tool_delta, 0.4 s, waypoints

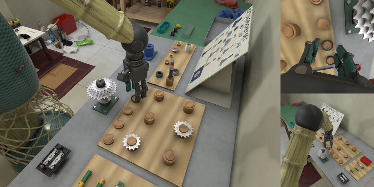R -24 492 474, -1 100 1, -57 -1 82, 54. Camera 546, -1 73 68, 100 1 0

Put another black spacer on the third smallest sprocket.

R500500528
